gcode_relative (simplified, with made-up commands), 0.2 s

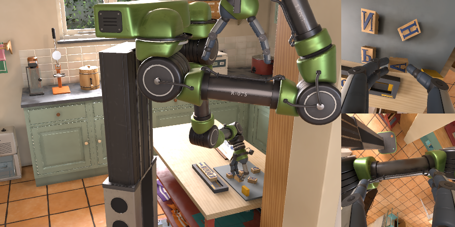R 263 -215 1634, 0 0 -100, 100 0 0, 126, tips 0 -75 146, 12 74 147, -12 74 147. L 238 554 882, -1 3 -100, 67 -74 -3, 36, tips 0 26 144, 12 -27 146, -12 -27 146. Base. Camera 342 -1084 1791, -26 91 -33, 96 27 -1

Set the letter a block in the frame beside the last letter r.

T2 G91 G1 X-22.4 Y-4.7 Z1.7 A3.0 B0.4 C-19.2 S21.5
T2 M100 (thumb) 0.0 1.1 0.1
T2 M100 (index) 0.0 -1.0 0.0
